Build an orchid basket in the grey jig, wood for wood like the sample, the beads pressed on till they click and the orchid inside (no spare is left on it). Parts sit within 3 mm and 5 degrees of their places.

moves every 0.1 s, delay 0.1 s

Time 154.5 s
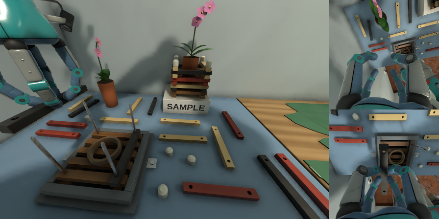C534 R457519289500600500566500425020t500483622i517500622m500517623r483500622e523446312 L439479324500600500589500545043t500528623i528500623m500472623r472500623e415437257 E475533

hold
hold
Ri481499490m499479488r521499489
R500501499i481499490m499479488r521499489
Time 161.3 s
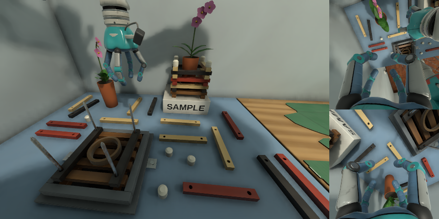C534 R473525334500600500400500498058t500464623i536500623m500536623r464500623e539444320 L439479324500600500589500545043t500528623i528500623m500472623r472500623e415437257 E475533

R498523521500536501500e489518500
R497525519500535501500
R497528517500533500500
R496529515500530500500
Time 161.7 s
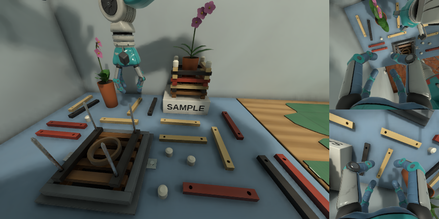C534 R472538344500600499417500556058t500464623i536500623m500536623r464500623e534452320 L439479324500600500589500545043t500528623i528500623m500472623r472500623e415437257 E475533

R497524511501523500500
R498517506501515501500
R499508502501508501500
hold
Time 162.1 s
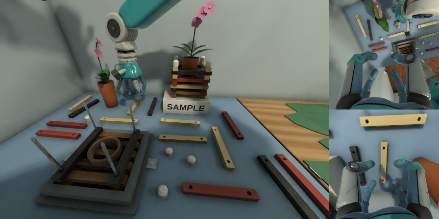C534 R470548348500600500438500579058t500464623i536500623m500536623r464500623e529463319 L439479324500600500589500545043t500528623i528500623m500472623r472500623e415437257 E475533

R501499499500500500500
hold
R501500499t500503500i496500500m500495500r504500500
R501509499t500511500i489500500m500488500r512500500
R501518498t500511500i489500500m500488500r512500500
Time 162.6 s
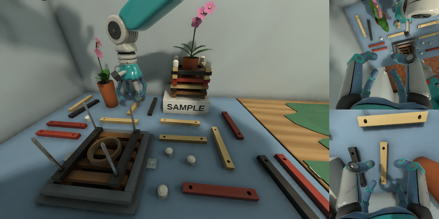C534 R470548348500600500439500579058t500464623i536500623m500536623r464500623e529463319 L439479324500600500589500545043t500528623i528500623m500472623r472500623e415437257 E475533

R501519498t500511500i489500500m500487500r512500500e495511497
R501514499t500511501i489500501m500488500r512500500e495508497
R500506499t500504501i490500501m500494500r505500500e498507499
Rt500505500i495500500m500495500r506500500
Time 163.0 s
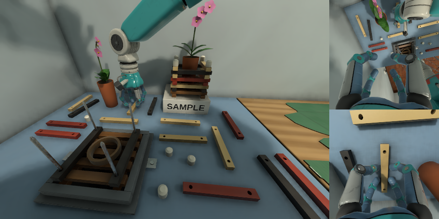C534 R471556348500600500439500579028t500479623i523500623m500521624r479500623e528468318 L439479324500600500589500545043t500528623i528500623m500472623r472500623e415437257 E475533

Rt500504498i496500498m500494498r505500498
Rt500510495i488500493m500485493r514500493
Rt500515492i480500488m500478487r521500488
Rt500515492i479500488m500477486r522500487
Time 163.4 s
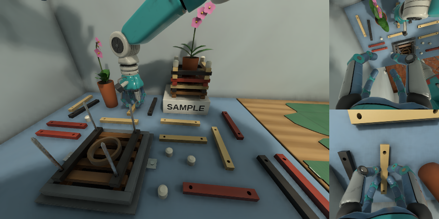C534 R471557348500600500439500579020t500483623i518500623m500517623r482500623e528469318 L439479324500600500589500545043t500528623i528500623m500472623r472500623e415437257 E475533

hold
hold
R500493500
R500486498
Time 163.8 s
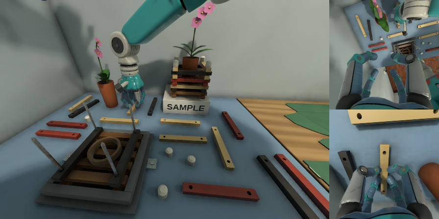C534 R471557348500600500439500579019t500484622i517500622m500516623r483500622e528469318 L439479324500600500589500545043t500528623i528500623m500472623r472500623e415437257 E475533

R500473489
R500463478
R499461468e506456498
R498464459500499500500
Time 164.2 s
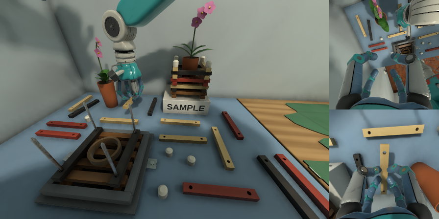C534 R471544342500600500439500579019t500484622i517500622m500516623r483500622e531459319 L439479324500600500589500545043t500528623i528500623m500472623r472500623e415437257 E475533

R499468455500490499500
R499470454500480499500
R499475456500472500500
R498478457499466500500e501482494
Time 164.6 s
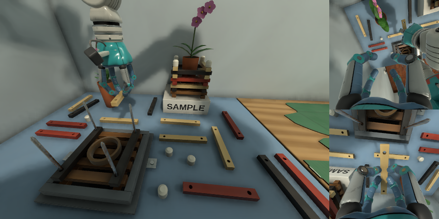C534 R470531322500600501424499565019t500484622i517500622m500516623r483500622e533442317 L439479324500600500589500545043t500528623i528500623m500472623r472500623e415437257 E475533

R499481460500464499500e499485493
R499484463500464499500e498489494
R499486463500463500500
R499487463500464500500
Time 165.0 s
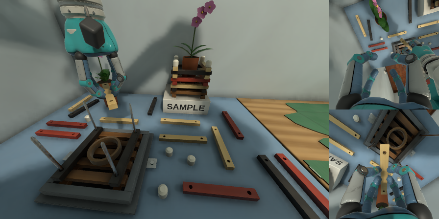C534 R470524305500600500401500515019t500484622i517500622m500516623r483500622e533435314 L439479324500600500589500545043t500528623i528500623m500472623r472500623e415437257 E475533

R499489461500464499500
R498490459500464499500e491495492
R498493457500465500500e488495490
R499497457500468500500e486498490
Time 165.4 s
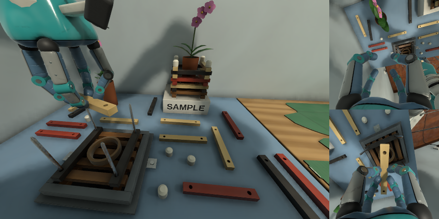C534 R469519288500600500408500461019t500484622i517500622m500516623r483500622e530432311 L439479324500600500589500545043t500528623i528500623m500472623r472500623e415437257 E475533

R500502467500477500500
R500505479500486500500
R500504489i481500490m499478487
R500500497499499500500
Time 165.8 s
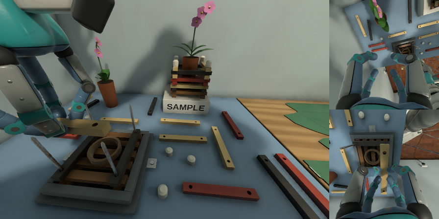C534 R469521276500600500425500434019t500484622i517500622m500516623r483500622e525433308 L439479324500600500589500545043t500528623i528500623m500472623r472500623e415437257 E475533

Rm499478487
R500498499500500500500m499478487
R500499499m499478487
R501501499m499478487r522500488
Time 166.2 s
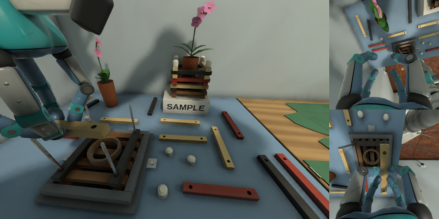C534 R469521275500600500425500434019t500484622i517500622m500516623r483500622e525433308 L439479324500600500589500545043t500528623i528500623m500472623r472500623e415437257 E475533

R502503499501499500500m499478487
R502504498m498478487
R501504498m498478487
R501504499m498478486
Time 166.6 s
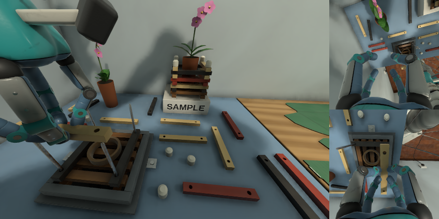C534 R470523275500600500426500433019t500484622i517500622m500516623r483500622e524434307 L439479324500600500589500545043t500528623i528500623m500472623r472500623e415437257 E475533

R501504499m498478486
R501505499m498478487
R500505499m498478487
R500503499m498478487
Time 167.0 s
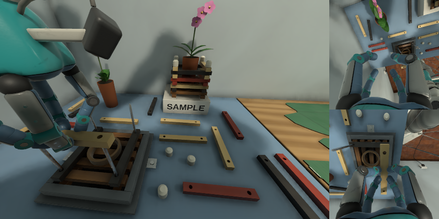C534 R470525275500600500426500433019t500484622i517500622m500516623r483500622e524435308 L439479324500600500589500545043t500528623i528500623m500472623r472500623e415437257 E475533

Rm498478487
Rm498478487
R501499500m498478487
Rm498478487
Rm498478487
Rm498478487
R500500500i482500491m498478487
R500501500m498478487
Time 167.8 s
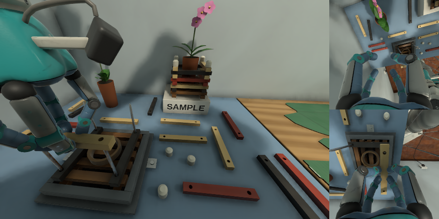C534 R470526275500600500426500433019t500484622i517500622m500517623r483500622e523436308 L439479324500600500589500545043t500528623i528500623m500472623r472500623e415437257 E475533

R501508500m498478487
R501518500m498478487
R500523500m498478487e492512499
R500524500m498478487e491512498
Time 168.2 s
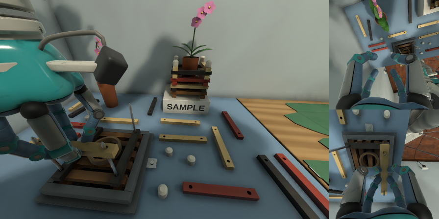C534 R470532275500600500426500433019t500484622i517500622m500517623r483500622e522438308 L439479324500600500589500545043t500528623i528500623m500472623r472500623e415437257 E475533

R500524500m498478487
R500524500m498478487r522500487
R500520500m498478487
R500511500m498478487
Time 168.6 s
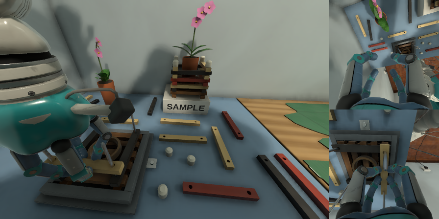C534 R470543275500600500426500433019t500484622i517500622m500517623r483500622e518445308 L439479324500600500589500545043t500528623i528500623m500472623r472500623e415437257 E475533

R500504500m498477487
Rm498477487
Rm497477487
Rm497477487
Rm498478487r521500488
R501499500t500507497i491500496m499489495r511500495
R501500500t500499500i500500501m500500501r500500501
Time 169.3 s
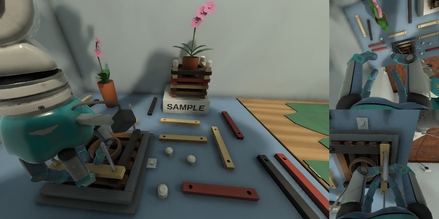C534 R470545275500600500426500433019t500484622i517500622m500517623r483500622e517447308 L439479324500600500589500545043t500528623i528500623m500472623r472500623e415437257 E475533

R500501500t500498500i502500500m500501500r498500500
R500500500t500497500i502500500m500502500r497500500
Rt500497500i503500499m500503499r497500499
Rt500491500i509500500m500509499r491500500
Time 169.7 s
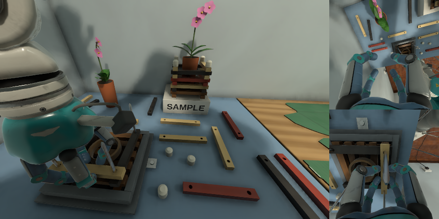C534 R470545275500600500426500433026t500480623i520500623m500520624r480500623e517447308 L439479324500600500589500545043t500528623i528500623m500472623r472500623e415437257 E475533

Ri510500500m500511499
Rm500508500
R501494499i502500500m500503500
R501485499t500499500
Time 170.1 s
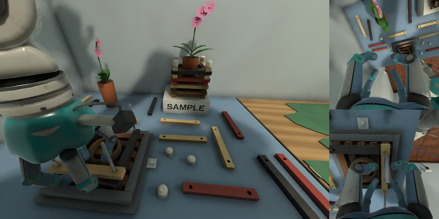C534 R470545275500600500426500433043t500472623i530500623m500529623r472500623e517447308 L439479324500600500589500545043t500528623i528500623m500472623r472500623e415437257 E475533

R500476499r499500500
R500469498e508480499
R501462500e511476499
R500458504e515477501
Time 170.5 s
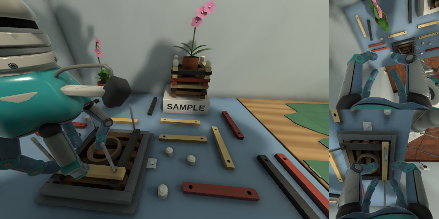C534 R470534275500600500426500433044t500472623i529500623m500529623r471500623e520441308 L439479324500600500589500545043t500528623i528500623m500472623r472500623e415437257 E475533

R499457513e518481504
R498460525e521485507
R496469536e520492509
R496481543
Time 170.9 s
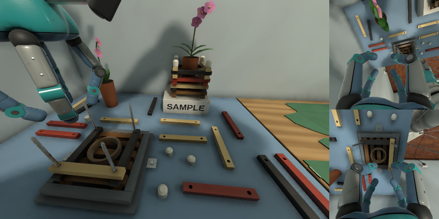C534 R469516284500600500426500433044t500472623i529500623m500529623r471500623e528432310 L439479324500600500589500545043t500528623i528500623m500472623r472500623e415437257 E475533

R495495546
R495509547500501500500
R496521543e501522510
R496529538e498524508
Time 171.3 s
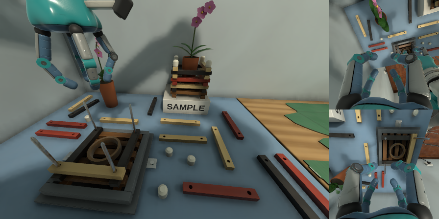C534 R466517304500600500425500434044t500472623i529500623m500529623r471500623e533437315 L439479324500600500589500545043t500528623i528500623m500472623r472500623e415437257 E475533

R496535534e496528507
R497538530e494532506
R498540524e493532504
R498540519e494531502
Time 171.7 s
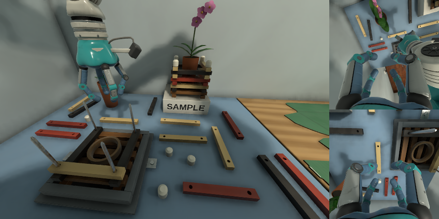C534 R464534319501600500425500434044t500472623i529500623m500529623r471500623e531449318 L439479324500600500589500545043t500528623i528500623m500472623r472500623e415437257 E475533

R498533512e492526500
R499524506e494516499
R500512502e497508499
Re500503500
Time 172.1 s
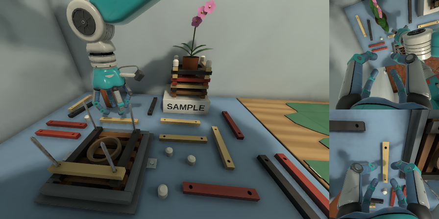C534 R464547324500600500425500434044t500472623i529500623m500529623r471500623e528460318 L439479324500600500589500545043t500528623i528500623m500472623r472500623e415437257 E475533

R500499499
hold
hold
R500504499
R500512497500501500500
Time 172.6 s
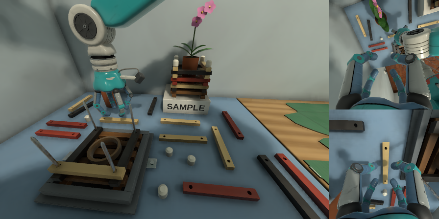C534 R464548324500600500425500434044t500472623i529500623m500529623r471500623e528461318 L439479324500600500589500545043t500528623i528500623m500472623r472500623e415437257 E475533

R500516497
R501515498
R501510499
R500505499
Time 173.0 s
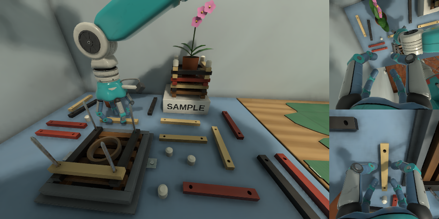C534 R464555323500600500425500434044t500472623i529500623m500529623r471500623e527466318 L439479324500600500589500545043t500528623i528500623m500472623r472500623e415437257 E475533

R500501499
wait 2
R501500500t500504500i496500500m500496500r505500500
Rt500511500i489500500m500489500r512500500
R500500499t500511500i489500500m500489500r512500500
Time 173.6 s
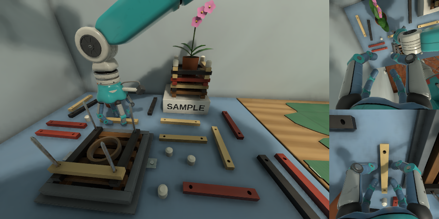C534 R464556323500600500425500434042t500473623i528500623m500528623r472500623e527467317 L439479324500600500589500545043t500528623i528500623m500472623r472500623e415437257 E475533

R500499499t500503500i497500500m500496500r502500499
Rt500504498i492500497m500493497r508500496
Rt500510495i485500492m500485493r515500492
Rt500515492i478500488m500479489r522500489
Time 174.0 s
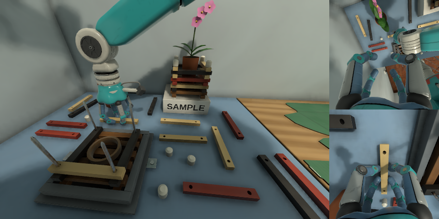C534 R464556323500600500425500434025t500481623i520500623m500520623r481500622e527467317 L439479324500600500589500545043t500528623i528500623m500472623r472500623e415437257 E475533

Ri481500490r519500490
R500498499t500512494
R500494499
R501486499
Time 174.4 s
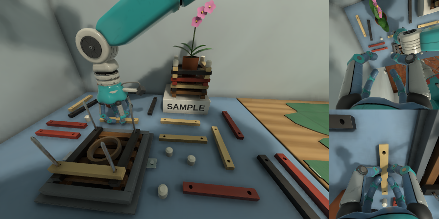C534 R464556323500600500425500434021t500484621i517500621m500518622r484500621e527467317 L439479324500600500589500545043t500528623i528500623m500472623r472500623e415437257 E475533

R502473496
R503460492e508470503 Le500500500
R505453485e511462501
R507452480e511464500
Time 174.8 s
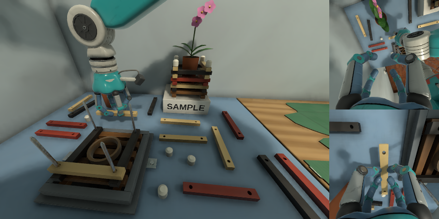C534 R464546321500600500425500434021t500484622i517500621m500518622r484500621e529459318 L439479324500600500589500545043t500528623i528500623m500472623r472500623e415437257 E475533

R509454476500500500500e512466499
R510457473e512467497
R511463469e510470495
R511471468e508475494
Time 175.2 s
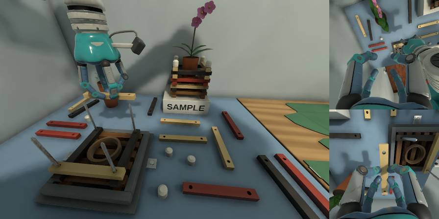C534 R468526312500600500425500434021t500484622i517500621m500518622r484500621e534443318 L439479324500600500589500545043t500528623i528500623m500472623r472500623e415437257 E475533

R509487476
R505500484
R502503492
R501501497
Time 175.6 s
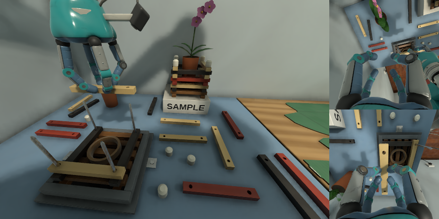C534 R472519302500600500424500434021t500484622i517500621m500518622r484500621e536436316 L439479324500600500589500545043t500528623i528500623m500472623r472500623e415437257 E475533

hold
hold
hold
R500501499
R500503499500501500500r517499491
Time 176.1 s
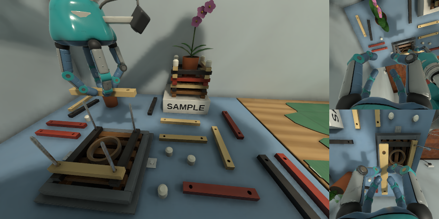C534 R472520301500600500424500434021t500484622i517500621m500518622r484500621e536436316 L439479324500600500589500545043t500528623i528500623m500472623r472500623e415436257 E475533

R500504500
R500504500
R500504500
R500505499
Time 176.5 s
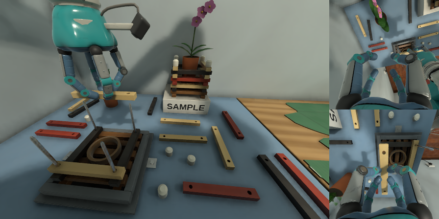C534 R472522301500600500424500435021t500484622i517500621m500518622r484500621e536438317 L439479324500600500589500545043t500528623i528500623m500472623r472500623e415437257 E475533

R500505499
R500504499500501500500
R501504500
R501504500
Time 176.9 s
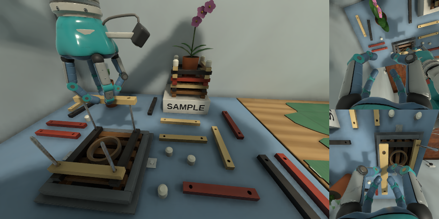C534 R472524301500600500424500435021t500484622i517500621m500518622r484500621e535439317 L439479324500600500589500545043t500528623i528500623m500472623r472500623e415437257 E475533

R501503500
R500501500
hold
hold
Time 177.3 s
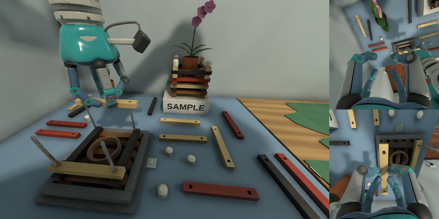C534 R472526301500600500423500436021t500484622i517500622m500518622r484500621e535440317 L439479324500600500589500545043t500528623i528500623m500472623r472500623e415437257 E475533

R500500500
R500503500
R501511499
R501520499e494511501
R500524500t500513493i482499490m500480489r517499492e492512500
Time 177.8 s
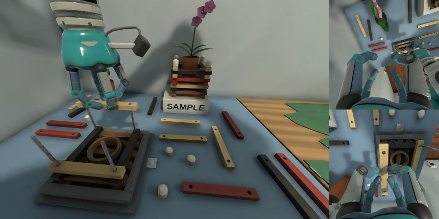C534 R472529301500600500423500436021t500484622i517500622m500518622r484500621e534442317 L439479324500600500589500545043t500528623i528500623m500472623r472500623e415437257 E475533

R500524500
R501524500
R500522500
R500515500
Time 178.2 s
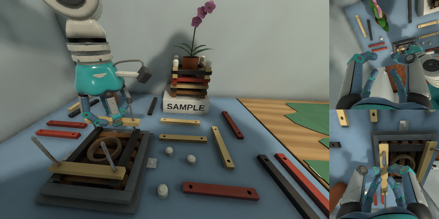C534 R472540301500600500424500436021t500484622i517500622m500518622r484500622e531448318 L439479324500600500589500545043t500528623i528500623m500472623r472500623e415437257 E475533

R501508500
hold
hold
hold
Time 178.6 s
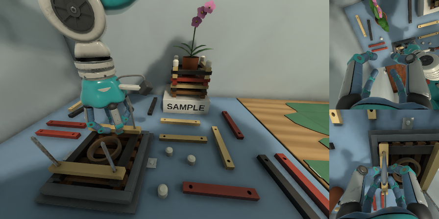C534 R472545301500600500424500436021t500484622i517500622m500518622r484500622e530452318 L439479324500600500589500545043t500528623i528500623m500472623r472500623e415437257 E475533

R500500501t500507497i490499496m500489495r509499496
Rt500501500i499500500m500499500r501500500
Rt500499500i501500500m500501500r499500500
R500499500t500497500i502500500m500502500r497500500
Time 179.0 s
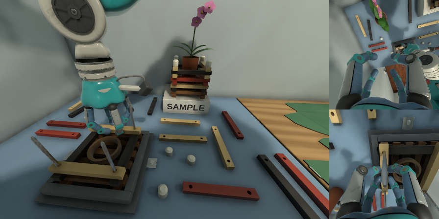C534 R472546301500600500424500436024t500482622i519500622m500520622r483500622e530452318 L439479324500600500589500545043t500528623i528500623m500472623r472500623e415437257 E475533

Rt500496500i503500500m500503500r496500500
Rt500492500i507500500m500507500r490500500
Rt500492500i509500500m500509500
R501498499t500496501i506500501m500505501r495500501
R501491499t500491501i510500501m500510501r490500501
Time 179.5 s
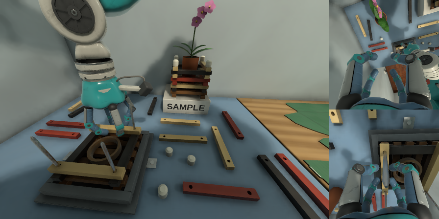C534 R472546301500600500423500436038t500475622i525500622m500526622r475500622e530452318 L439479324500600500589500545043t500528623i528500623m500472623r472500623e415437257 E475533

R500481499t500491501i509500501r490500501
R500472499t500492500i507500500e505481498
R502467498
R509466497
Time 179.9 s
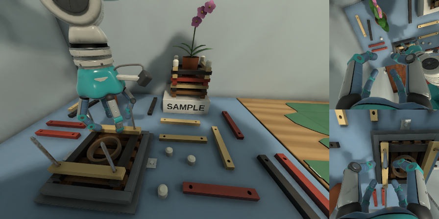C534 R472539301500600500423500436056t500465623i535500623m500535623r466500623e531447318 L439479324500600500589500545043t500528623i528500623m500472623r472500623e415437257 E475533

R519471496
R534485496
R545499496e533486507
R551507499
